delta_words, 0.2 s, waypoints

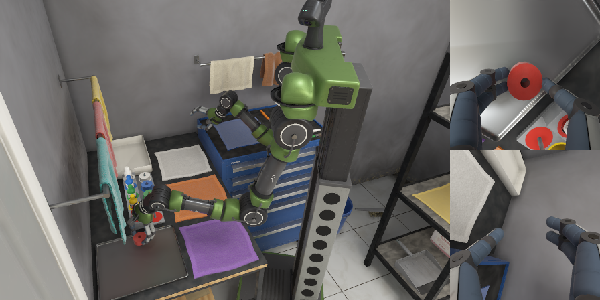R -148 873 1512, -86 37 35, -35 -93 14, 60, tips 0 -39 146, 12 38 147, -12 38 147. L -337 1047 883, -20 97 -17, -85 -8 52, 44, tips 0 31 146, 12 -30 147, -12 -30 146. Base. Camera 1104, 0 58 82, 100 0 0

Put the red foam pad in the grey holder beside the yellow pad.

R right 0 close 1t500500501i500500500m500500500 L right 17 up 8 away 10 cw 10 tipright 1 close 2t500499500i500501500m500501500 B500500500
